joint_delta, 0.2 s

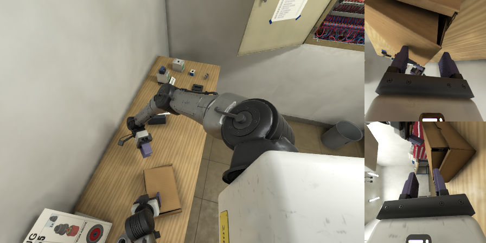R joints 46 44 -100 44 -23 101 -74, 364 -361 132, -49 85 -17, 34 1 -94, 36. L joints 12 0 -59 91 23 -67 -14, 315 -161 116, 7 -53 -84, 95 29 -11, 70. Torso joints 620. Base. Head -85 57. Camera 166 -69 896, 5 -54 -84, -100 -9 0

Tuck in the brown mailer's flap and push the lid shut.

R490580511543584448530499 L500502495482480525493510 T499 B500500500
